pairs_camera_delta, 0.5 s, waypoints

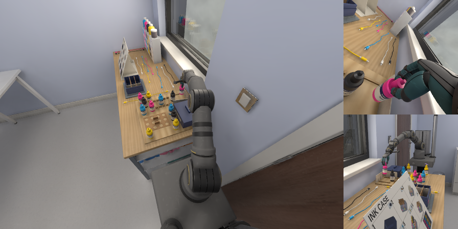R 81 -228 901, -1 51 86, -3 -86 51, 15, tips 13 25 104, 20 53 105, 5 52 105. Base. Camera 711, 0 -63 -78

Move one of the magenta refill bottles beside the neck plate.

position x=-80 y=-4 z=-100 rotation rx=+0.1 ry=+3.1 rz=+3.9 grip=-14 thumb thumb_x=+1 thumb_y=+12 thumb_z=-3 index index_x=+0 index_y=-6 index_z=-2 middle middle_x=+0 middle_y=-6 middle_z=-3 | base forward=+0 left=+0 turn_left=+0.0
